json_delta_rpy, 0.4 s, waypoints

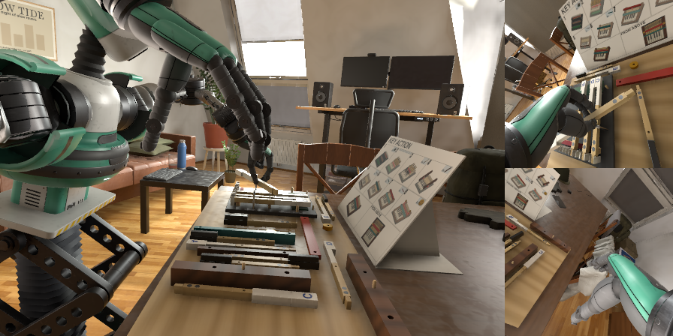R 418 -384 304, 1 1 -100, 100 -1 1, 96, tips 15 -12 123, 21 106 124, 4 106 125, -13 107 122, -28 104 102. L 471 239 121, 3 2 -100, -87 -49 -3, 8, tips 15 -35 125, 24 -59 126, 6 -59 125, -10 -42 57, -22 -42 51. Base. Camera 486 -734 352, -4 98 -20, 100 5 5

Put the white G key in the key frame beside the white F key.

{"right": {"position": {"x": -0.6, "y": -0.6, "z": -0.4}, "rotation": {"roll": -0.3, "pitch": 0.7, "yaw": 0.4}, "thumb": {"thumb_x": -0.1, "thumb_y": 0.0, "thumb_z": 0.0}}, "left": {"position": {"x": 4.1, "y": 36.9, "z": 0.5}, "rotation": {"roll": -0.2, "pitch": -0.4, "yaw": -35.5}, "grip": 0.00, "thumb": {"thumb_x": 0.9, "thumb_y": -9.8, "thumb_z": -3.2}, "index": {"index_x": -0.5, "index_y": 3.9, "index_z": -1.9}, "middle": {"middle_x": 0.6, "middle_y": 3.9, "middle_z": -2.1}, "ring": {"ring_x": 0.7, "ring_y": 0.8, "ring_z": 0.5}, "little": {"little_x": 0.1, "little_y": 0.1, "little_z": -0.7}}, "base": {"forward": 0.0, "left": 0.1, "turn_left": 0.0}}
